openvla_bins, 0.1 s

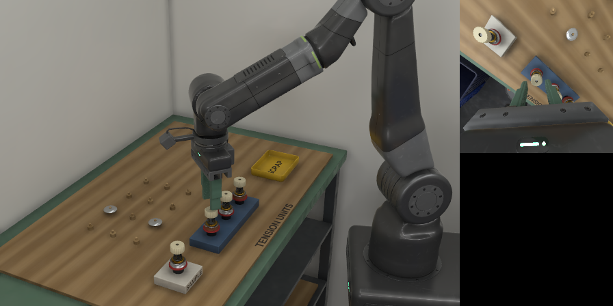R -38 93 1274, 0 89 45, -37 -42 83, 36. Camera 780, 0 -89 -46

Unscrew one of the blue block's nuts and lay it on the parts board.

128 133 131 128 128 128 84
